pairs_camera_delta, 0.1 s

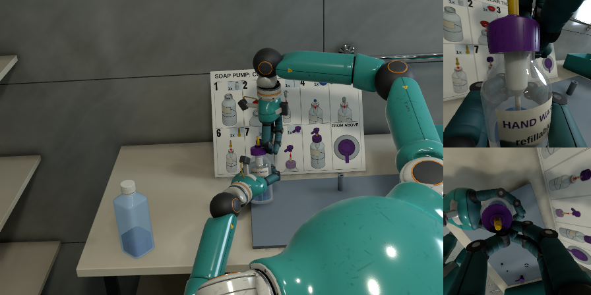R 128 3 1689, 7 88 48, 36 -47 80, 0, tips 0 -7 141, 12 -4 142, -12 -5 142. L 120 52 1728, 48 -38 79, 87 13 -47, 0, tips 0 7 142, 12 -4 142, -12 -1 140. Base. Camera 1768, -7 -88 -48

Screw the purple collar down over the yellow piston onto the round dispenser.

R: position x=+11 y=-13 z=-1 rotation rx=+0.0 ry=+0.1 rz=+0.1 thumb thumb_x=+0 thumb_y=+4 thumb_z=-3 index index_x=+0 index_y=-1 index_z=+0 middle middle_x=+0 middle_y=-1 middle_z=+0 | L: position x=+0 y=+0 z=+0 rotation rx=+0.0 ry=-0.2 rz=+0.2 thumb thumb_x=+0 thumb_y=-12 thumb_z=-6 index index_x=+0 index_y=+9 index_z=-4 middle middle_x=+0 middle_y=+5 middle_z=-2 | base forward=+0 left=+0 turn_left=+0.0
